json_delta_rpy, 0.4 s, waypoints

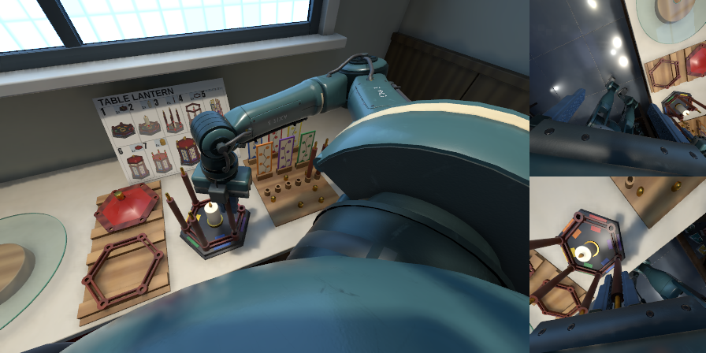R 331 -219 953, 0 0 -100, -83 -55 0, 16. L 329 262 1200, -1 0 -100, 48 -88 0, 110. Base. Head -49 48. Camera 81 -60 1372, 44 -51 -74, -76 -66 0

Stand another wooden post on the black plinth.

{"right": {"position": {"x": 0.6, "y": -0.6, "z": -8.3}, "grip": 0.00}, "left": {"position": {"x": 0.0, "y": 0.1, "z": 0.0}}, "base": {"forward": -0.1, "left": 0.1, "turn_left": 0.0}, "head": {"pan": 0.1, "tilt": 0.0}}
